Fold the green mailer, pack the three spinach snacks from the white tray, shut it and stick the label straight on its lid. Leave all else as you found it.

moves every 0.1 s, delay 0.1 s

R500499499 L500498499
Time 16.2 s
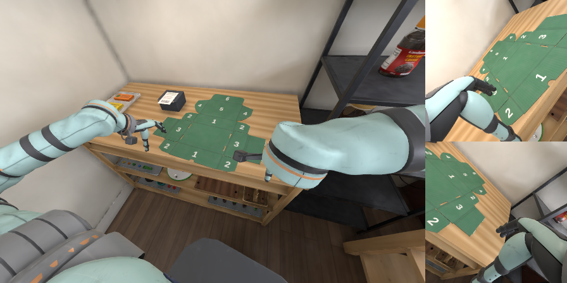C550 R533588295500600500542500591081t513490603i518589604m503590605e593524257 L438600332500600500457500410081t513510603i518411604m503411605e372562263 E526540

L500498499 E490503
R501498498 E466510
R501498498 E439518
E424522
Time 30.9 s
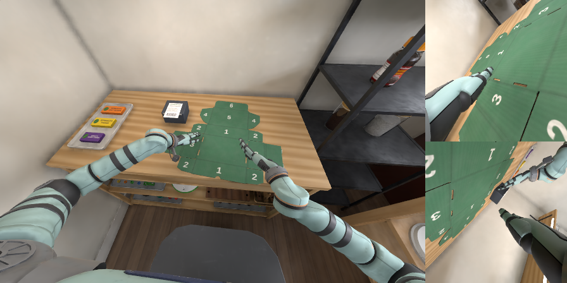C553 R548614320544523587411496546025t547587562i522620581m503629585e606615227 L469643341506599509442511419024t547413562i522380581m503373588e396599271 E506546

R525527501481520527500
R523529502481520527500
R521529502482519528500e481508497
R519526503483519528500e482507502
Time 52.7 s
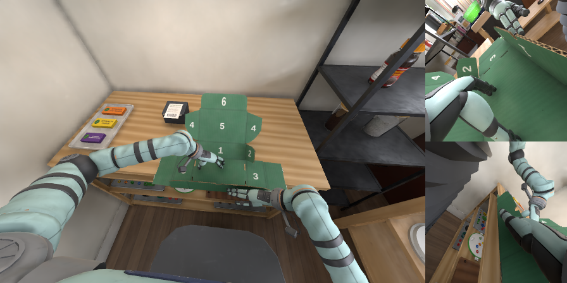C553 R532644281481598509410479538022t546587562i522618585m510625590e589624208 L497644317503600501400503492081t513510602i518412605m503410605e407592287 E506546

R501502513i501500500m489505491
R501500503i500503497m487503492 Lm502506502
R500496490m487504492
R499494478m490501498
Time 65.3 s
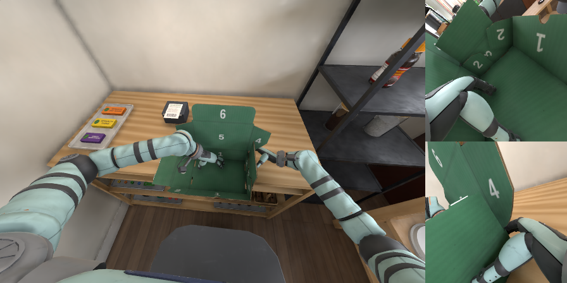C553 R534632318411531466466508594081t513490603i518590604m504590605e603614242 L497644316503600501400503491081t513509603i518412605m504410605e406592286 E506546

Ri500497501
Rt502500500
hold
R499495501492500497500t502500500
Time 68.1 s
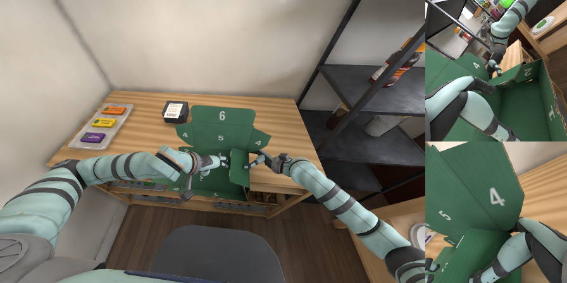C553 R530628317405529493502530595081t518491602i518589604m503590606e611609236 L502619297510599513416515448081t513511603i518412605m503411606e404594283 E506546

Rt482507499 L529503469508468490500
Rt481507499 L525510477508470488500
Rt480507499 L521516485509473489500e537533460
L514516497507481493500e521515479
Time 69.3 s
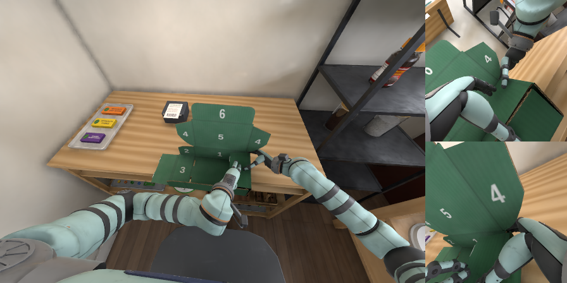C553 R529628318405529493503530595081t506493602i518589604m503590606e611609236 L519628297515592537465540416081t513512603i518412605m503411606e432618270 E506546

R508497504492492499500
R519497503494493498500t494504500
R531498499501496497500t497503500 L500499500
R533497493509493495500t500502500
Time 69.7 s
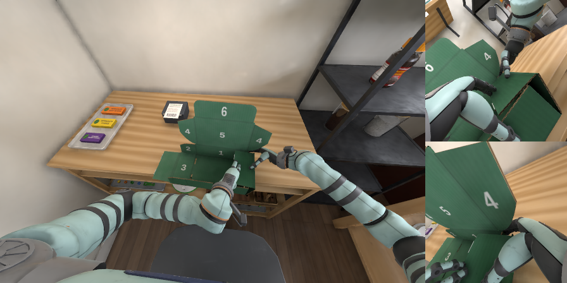C553 R536628318406530483496538592081t500495602i518589604m503590605e614604240 L519629298515591537465540416081t512510604i518412605m503410606e432618270 E506546

R530495486515488492500t502500500 Lm500501500
R524494483518484490500t509495502
R518494482519481490500t510494502 Lt501499501
R514494484517482491500 Lm500502500
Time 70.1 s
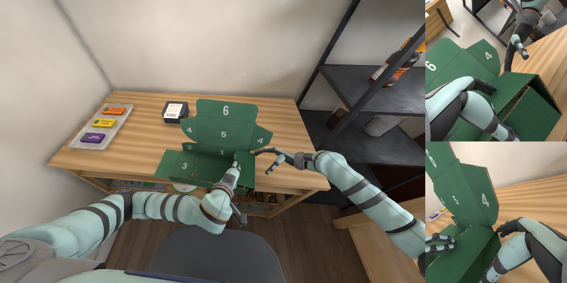C553 R548627312415546474480518596081t505493603i518590603m503590606e619600234 L519629298515591538464541416081t512510603i518412605m503409605e431618270 E506546

R511494488514486492500t506497500
R507496493509491495500
R502498496
Lt500499501m500503500
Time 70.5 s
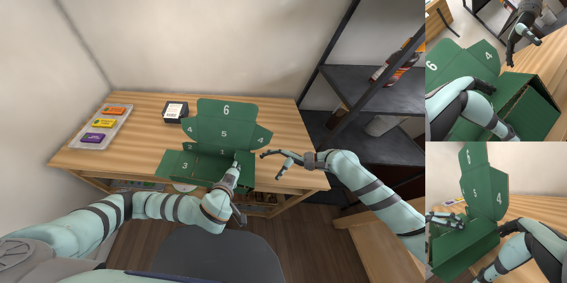C553 R553626308425559469465503593081t512490603i518589604m503590606e621598232 L519629298515591538464541416081t513510603i518412605m503409605e431618270 E506546

hold
hold
hold
hold
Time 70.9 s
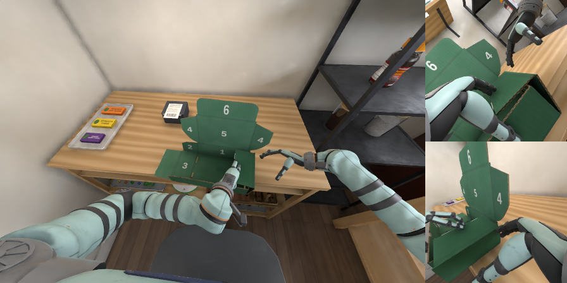C553 R553626308425559469464503593081t513489603i518589604m503590606e621598232 L519629298515591538464541416081t513510604i518412605m503410605e431618270 E506546

R498498499 Lt499500500
hold
Lm500503501
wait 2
R496496500508497496500t500504501i500491501m500495499
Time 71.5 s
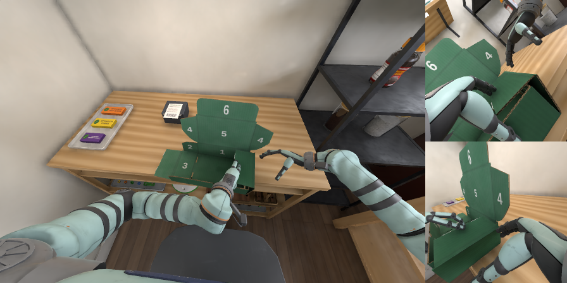C553 R553625308425559469464503593081t513489603i518589604m503590606e621598232 L519629298515591538464541416081t513511603i518412605m503410605e431618270 E506546

R492494500516493492500t500510502i500485502m500490500
R490493500521490491500t500511501i500485501m500488500
R489492500523489490500t500513500i500487500m500487500e493509501
R488492500523489490500t500510500i500489500m500488500
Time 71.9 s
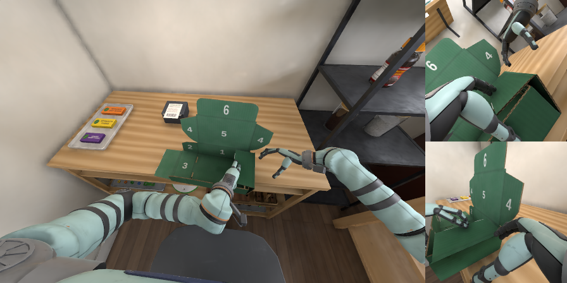C553 R551624308434571476455488589068t513498605i518576606m503581605e620599232 L519629298515591538464541416081t513511603i518412605m503410605e431618270 E506546

R488492501523489490500t500510500i500495500m500488500
R488493501524489490500t500510500i500496500m500495500
R487495502524489490500t500503500m500495500
R485498504524489490500t500503500i500498500 Lt499498500
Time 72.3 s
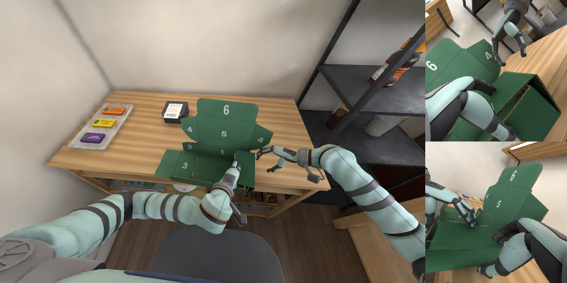C553 R546622309448585495438467571044t513510605i518566605m503567605e617603232 L519629298515591538464541416081t513511603i518412605m503410605e431618270 E506546

R484501505523490490500i500498500m500498500
R484503505517492492500t501512498i500492499m500496499
R486505505512494495500t500501500i500499500m500499500 Lm501502501
R487506505507497497500t500499500i500502500
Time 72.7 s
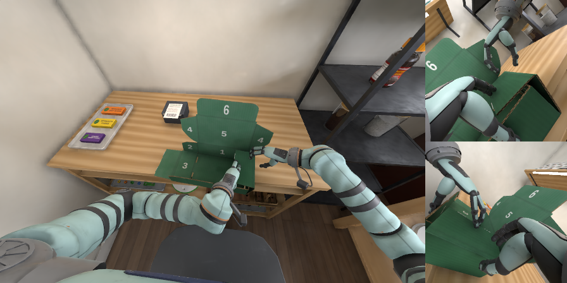C553 R540623312460590517424457548036t513515605i518562605m503564605e612608234 L519629298515591538464541416081t512510603i518412605m503410605e431618270 E506546

R488506503e488509505
R488504502t500499500 Lt500500501
R488503502499499499500
R490506502496496492500
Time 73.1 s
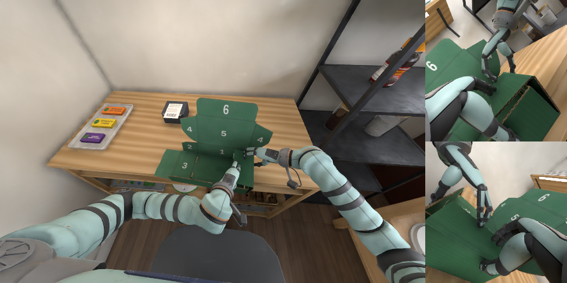C553 R536626314462590521421456543038t512513605i518564605m503564605e608611236 L519629298515591538465541416081t512510603i518412605m504411606e431618270 E506546

R492511501492493485500 Lt501500500m500502500
R494514500490491480500 Lm499500500
R496516499490489477500 Lm499498500
R496518498490488476500m501497502
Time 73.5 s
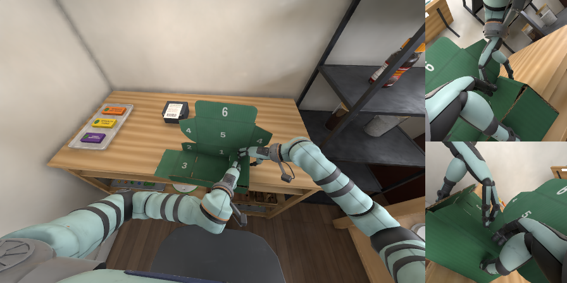C553 R532629315474596512413471539039t513514605i518564605m503566604e608606249 L519629298515591538464541416081t513510603i518412605m504413606e431618271 E506546

R496512499492489478500m501497501 Lm500499499
R497508498495492481500e488488528
R498505497496495486500m500497500
R499503498498498492500
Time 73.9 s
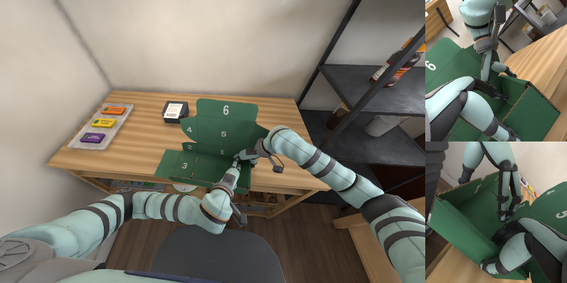C553 R532636314510599498403510524038t513514605i518564605m504565606e604599263 L519629298515591537464541416081t513510603i518412605m503411605e432618270 E506546

hold
Rm500498499
hold
hold
Rt500501500
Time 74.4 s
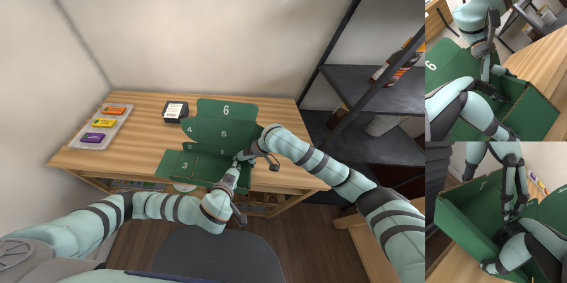C553 R532637314517599497404517522037t513514605i518564605m504564605e603597266 L519629298515591538464541416081t513510603i518412605m503411605e432618270 E506546

Rm500499500
Ri500496500
R501499499i500495500m499500500
Rt500501500i500495500
R502499498t500509498i500496499m500497499
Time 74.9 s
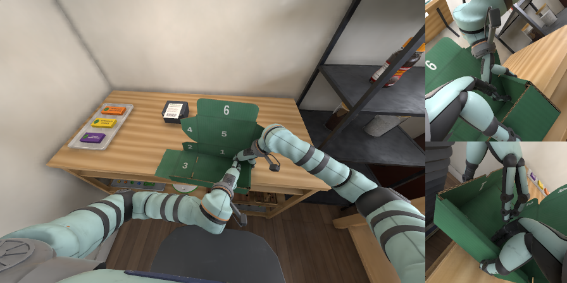C553 R532637314517599497404517522036t513514605i518562605m503564605e603597266 L519629298515591538464541416081t513510603i518412605m503411605e432618270 E506546

R502499498t502522495i499488497m501493498
R502499499t503532489i499481494m501489497
R502498499t503529490i499481494m500490497
Rt502523491i500480493m500490498
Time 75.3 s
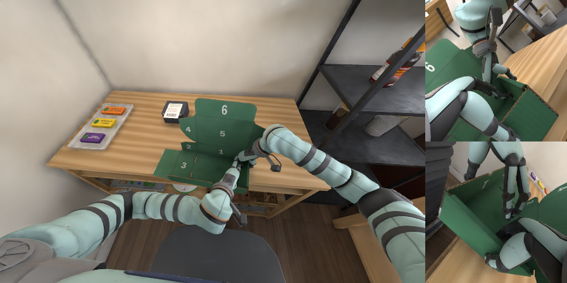C553 R533637313517599497404517522018t513527602i517556604m504558604e603597265 L519629298515591538464541416081t513510603i518412605m503411605e431618270 E506546

R501499499i500480493m500489497
R502499499t502522491i500480493m500490498
R502498498t502521491i499482493m500491498
R501498498i498483493m500492498
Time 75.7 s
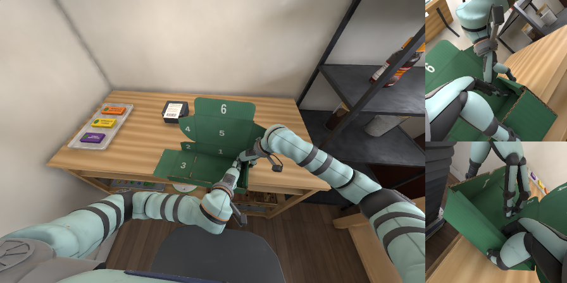C553 R534637313517599497404517522005t514533601i519550603m503551603e604597265 L519629298515591538464541416081t513510603i518412605m503411605e432618270 E506546

R502498499t502521491i498482493m501491497 L500497497
R502498499t502522490i500482492 L503491493501502500500
R502498499t504523489i503481492m501491497 L506487490500504499500
R502498499 L510489489500508499500
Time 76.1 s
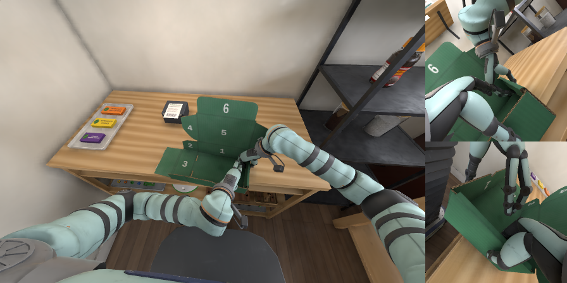C553 R535637313517599497404517522004t512532602i515549604m504550604e605597264 L520627296516591538463541417081t513510603i518412605m503411605e432618270 E506546

R501498498 L512493489500513500500e500488517
L513496490500514500500e498485521
R500498499t502524488m500491496 L511496493500512500500
L505497496500507500500
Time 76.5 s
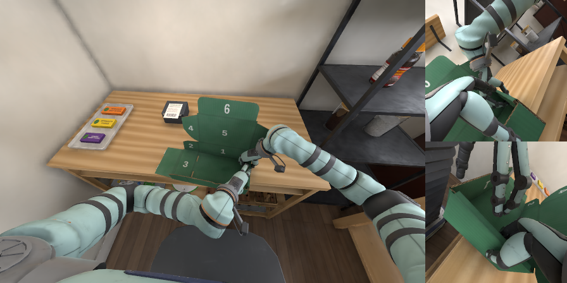C553 R536637313517599497404517522004t514532603i518548604m504549604e605597264 L525625292523591534449541425081t513510603i518412605m503411605e433615275 E506546

R499498499
hold
hold
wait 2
L501506499
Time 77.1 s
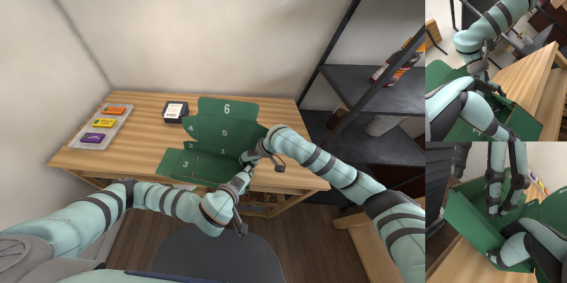C553 R536636313517599497404517522004t513532603i518548604m504549604e605597264 L526624291524591533446541427081t513510603i518412605m503411605e433613277 E506546

L502514499
R499501499m500491495 L501514498
R499503499 L499512499
R500504499 L499511499
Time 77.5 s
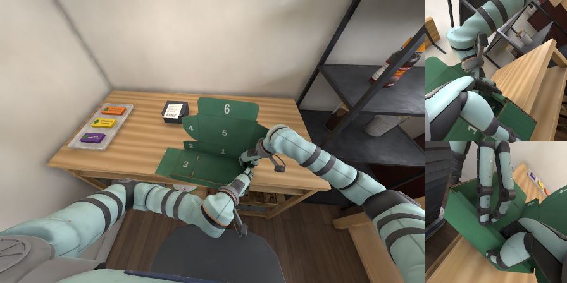C553 R536637313517599497404517522004t513532603i518548604m504549604e605597264 L527629291524591533446541427081t513510603i518412605m503411605e432614276 E506546

R500506499 L499512500m500501501e497498502
R500508500 L500511501m500504502e499497503
R500510500499499500500 L500508502m501508503
Rt504527487i499484492m500493498 Lm501511504
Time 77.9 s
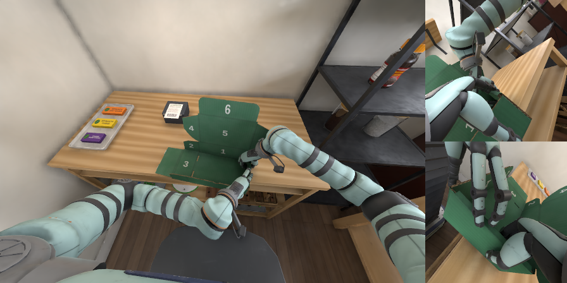C553 R536638314517599497404517522004t513531603i518547604m504548603e605598265 L527632292526590535446544428081t513510603i519410604m503403603e432614278 E506546

Li499502501m501512504
Lm501514504
Li498503501m501516504
Lm501517504
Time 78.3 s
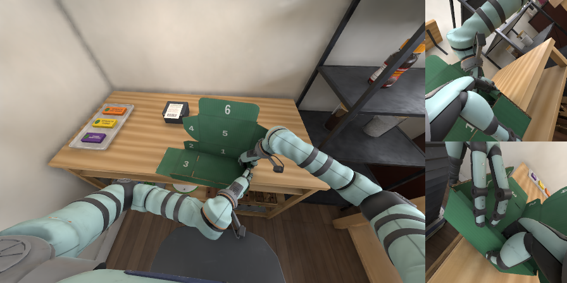C553 R536639314516599497404517521004t512530603i515546603m504547603e605598265 L527632292526590536447544428081t513510603i519409604m503403603e431614278 E506546

Lm502518504
Li498504501m502520504
Lm502521504
L500504502m502522504
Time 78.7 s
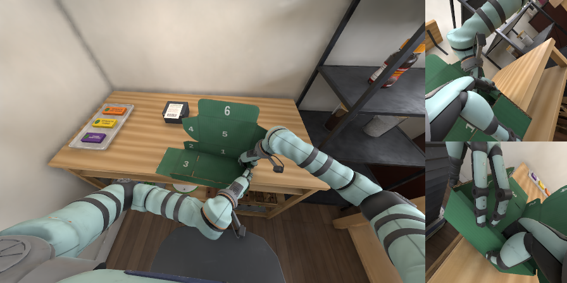C553 R536639314516599497404517521004t512530603i515546603m504547603e605598265 L527632292526590536447545428081t513510603i518410604m503404603e431613278 E506546

R500503499 L501494502m502523504
R499499498500500500500 L501484501m502523504
R499499498 L500483500i500501500m501519502
L498487499i501498500m500507500
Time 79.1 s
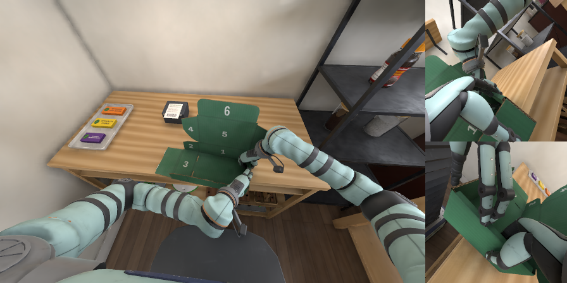C553 R535638313517599497404517521004t512530603i515546603m504547603e605598264 L527630292525590535446543428081t513510603i517413604m504414606e432614277 E506546

R498500499501499500500 L491487498m499489499e496497503
R498500502501497500500 L485486498m499484498e489496503
R499500505500494500500 L482486499e487496501
R499500507500492500500 L483487500m499493498e487496501
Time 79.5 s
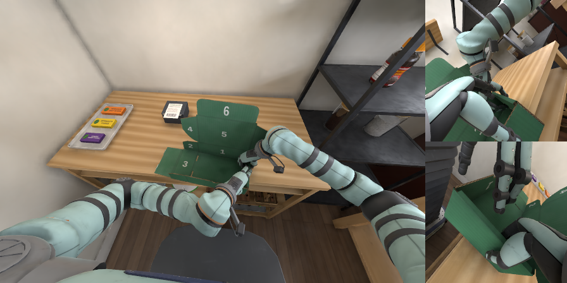C553 R535638313516599498403516519004t513531603i515547604m504547604e604598264 L524623291524591533446541427081t513510603i517411604m504417607e430613278 E506546

R499500508500492500500 L490492500
R499500508500492499500 L497496500
R500500506500493499500t503527486i501483492m500493496
R500500503500495500500
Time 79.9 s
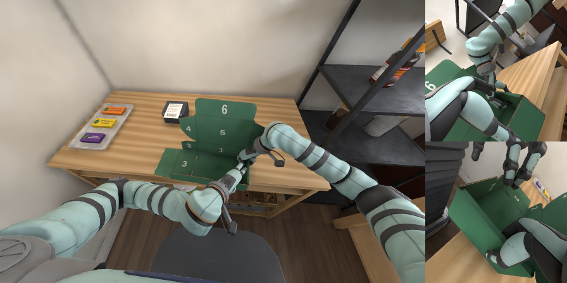C553 R535638317516599500402516507004t513531603i515547604m504547604e602596267 L519620291524591533446541427081t513510603i517411604m503410605e427612277 E506546

hold
hold
hold
hold
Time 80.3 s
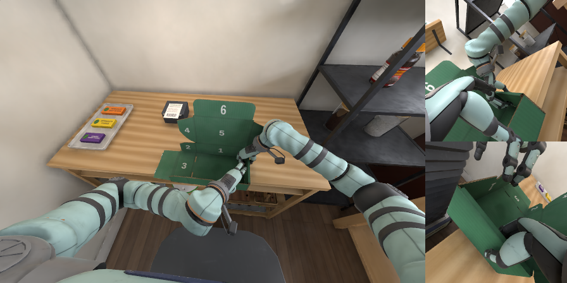C553 R534638318516599500401516503004t516531603i521547604m504547603e602596268 L519620291524591533446541427081t513510603i517411604m503410605e427612277 E506546

Rt500527486i495482491m500494497
hold
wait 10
Rt500518492i498487494m500496498 L493497505500497510500
Rt500504499i499497499m500499500 L485495511499495522500
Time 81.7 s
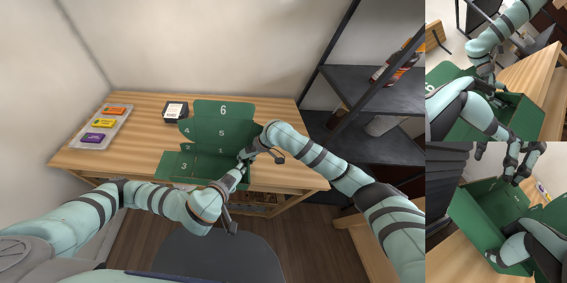C553 R534638318516599500401516503004t515531603i519547604m504547603e602596268 L519620291524591533446541427081t513510603i517411604m503410605e427612278 E506546

R500500500t500499500i500501500m500501500 L482494515499493530500
Rt500499500i500502500m500502500 L477494519498493533500e538515483
Rt500499500i501502500m500502500 L465493523491500523500e508506491
R499498500t500498500i501502500m500503500 L452495528483507508500
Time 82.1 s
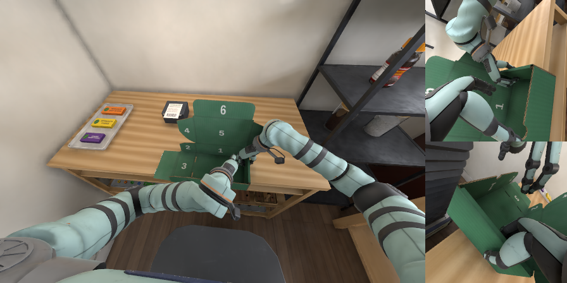C553 R534638318516599500401516503008t515529604i519550604m504549603e601596268 L508618300480594529440512421081t513510603i517411604m503410605e439617273 E506546

R498488500500503502500t499492500i500507500m500508501 L444498528478512493500e437487504
R498477499500506504500t498487500i500515500m500514501 L442499527475514483500e428485493
R499470499501507505500t498483501i499518501m500516502 L443499527474515479500e439486484
R499468499501508506500t499482501i499519501m500518501 L445500527474514477500e456488483
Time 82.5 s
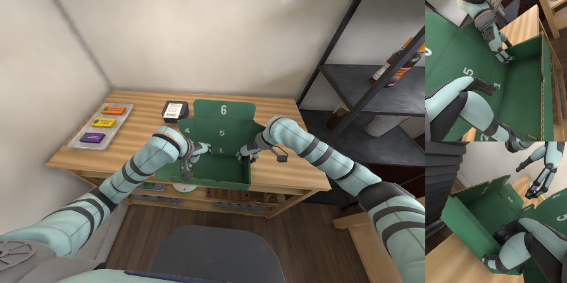C553 R534633318513599500401513508022t514522604i519557605m504557604e603594268 L488618309491600502428495431081t513510603i518411604m503410605e417613271 E506546

R494471499500509507500t499481500i499518500m500519500 L446503526474510476500e471491487
R485475500500509507500t500484500i499518500m500520500 L448506524475505474500e482494491
R472485501501508506500t500484498i499513499m500516500 L455511516480493474500e490504482
R464497501501507504500i499508499 L462515507483482475500e496514470
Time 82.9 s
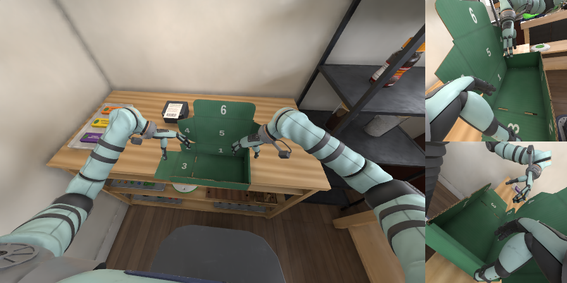C553 R529620318502600500403502522074t513497605i518584605m504583606e605591268 L462619321531586460418503442081t513510603i518411604m503410605e402609265 E506546

R470514499501506503500 L466517502484477476500e501518465
R481529499i500501500 L470516500485475478500e505517466
R490538499501501501500 L477513500486478481500
R495539500 L483510501489483484500
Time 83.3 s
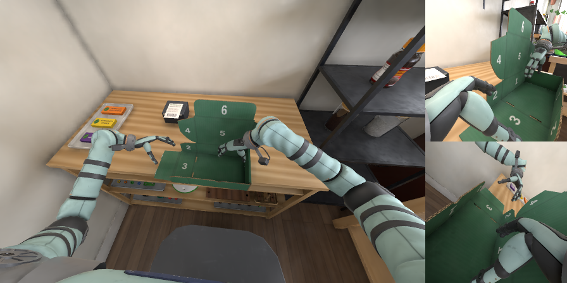C553 R518629319499600500404499529081t513490603i518589604m504589605e598598270 L449626322572557461446511416081t513510603i518411604m503410605e402615250 E506546

R498534500 L491506500494490491500
R499526499e491515490
R499519498
R501513499
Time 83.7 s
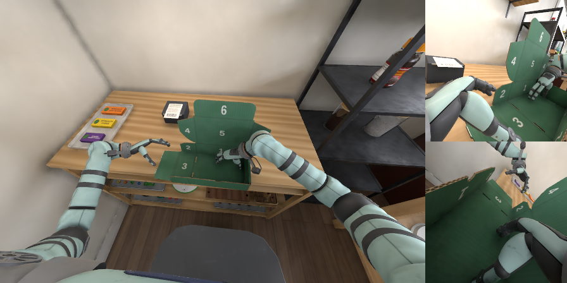C553 R516643319498600501404498529081t513490603i518589604m504589605e593606265 L445628323583546467458510410081t513510603i518411604m503410605e404618244 E506546

R501508499
hold
Rm500501501
hold
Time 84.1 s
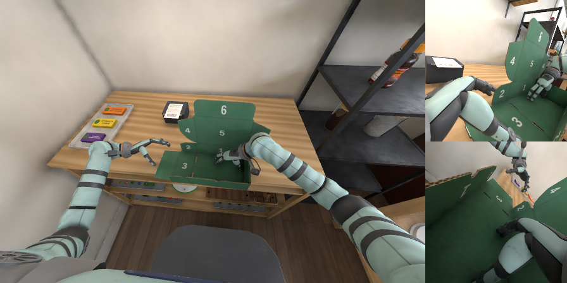C553 R516644320497600502404497529081t513489603i518589604m504589605e592607265 L446628324583546467458510410081t513510603i518411604m503410605e404618246 E506546

Rm500502501
Rt500502500
Rm499503501 L501498501
hold
Rt500503501 L501498500
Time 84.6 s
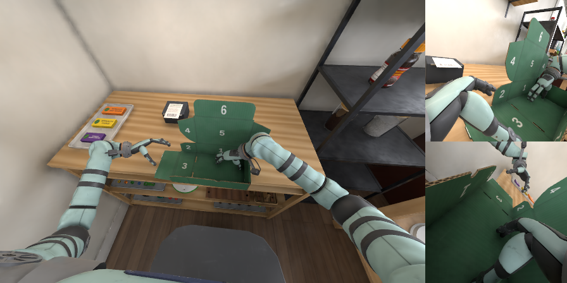C553 R516644320497600502404497529081t513489602i518589604m504589605e592607265 L446628324582546467458510410081t513510603i518411604m503410605e404618246 E506546

Rt500504501
Rt500505501m499503501
Rt500506502
Rt501507501
Rt501507502m499503501
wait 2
Rt500506501
Rt500505501m499503501
Rt500504500 L500499501
hold
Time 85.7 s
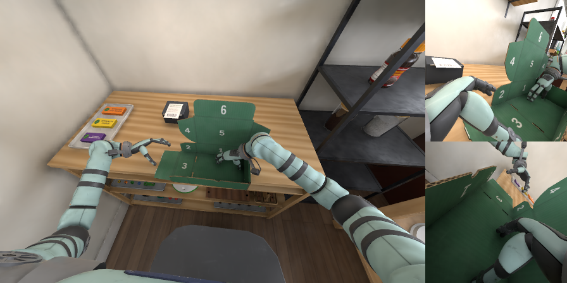C553 R516644320497600502404497529081t513490603i518589604m504590605e592607265 L446628324582546467458510410081t513510603i518411604m503410605e404618246 E506546

Rt500504501
Rt500504501
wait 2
Rm499503500
L500499501499499501500
L504502505500495508500
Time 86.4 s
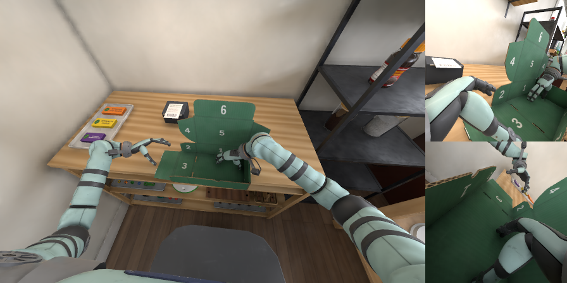C553 R516644320497600502404496529081t513490602i518589604m504590606e592607265 L446628324582546467458510410081t513510603i518411604m503410605e404618246 E506546

L508506511501489516500
L514509517501485521500e509505499
L520510521501485522500e514506505
L530507515501490515500e517507507
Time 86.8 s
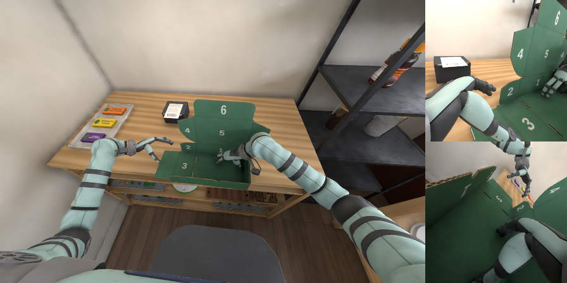C553 R516644320497600502404497529081t513490603i518589604m504590605e593607265 L449631329575563478470503405081t513510603i518411604m503410605e405620246 E506546

L537504505e520509504
Rm498502500 L531502489
L521499475
L518498469500498500500
